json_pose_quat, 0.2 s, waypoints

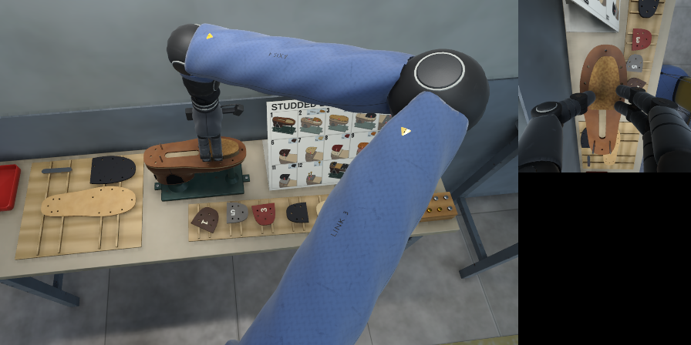R 744 -276 1019, 1 0 -100, -100 5 -1, 33, tips 0 -27 177, 15 28 178, -15 28 178. Base. Camera 197 -319 1898, 45 -7 -89, -12 -99 2
{"arm": {"position": [0.744, -0.276, 1.019], "rotation": [0.002, -0.689, 0.725, -0.003], "gripper": 0.033, "thumb": [0.000, -0.027, 0.177], "index": [0.015, 0.028, 0.178], "middle": [-0.015, 0.028, 0.178]}, "base": [0.000, 0.000, 0.000]}

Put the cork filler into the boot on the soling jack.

{"arm": {"position": [0.745, -0.275, 1.012], "gripper": 0.018, "thumb": [0.000, -0.020, 0.175], "index": [0.015, 0.023, 0.177], "middle": [-0.015, 0.024, 0.176]}}
